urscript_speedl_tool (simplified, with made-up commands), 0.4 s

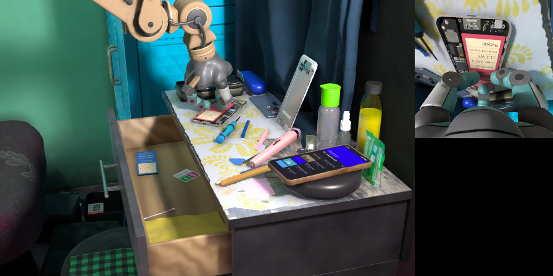R 8 451 1170, 21 96 16, -58 -1 82, 22, tips 0 -19 117, 21 12 114, -18 11 119. Camera 1224, -1 42 91, 100 3 0

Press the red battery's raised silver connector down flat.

speedl(in_tool([-0.005, -0.004, 0.005, -0.08, 0.05, 0.02]), a=5)
rq_move(144)
set_thumb([0.000, -0.033, 0.001])
set_index([0.021, 0.011, 0.001])
set_middle([-0.014, 0.008, 0.001])
